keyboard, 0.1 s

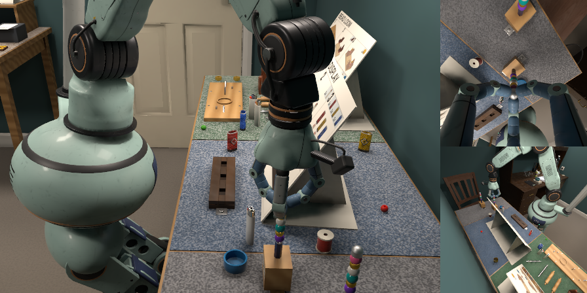R 96 397 538, 0 100 0, -97 0 -25, 10, tips 0 -13 132, 11 6 132, -12 6 132. Base. Camera 548, 0 47 88, 100 0 0

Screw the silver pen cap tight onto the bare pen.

> e11 x10
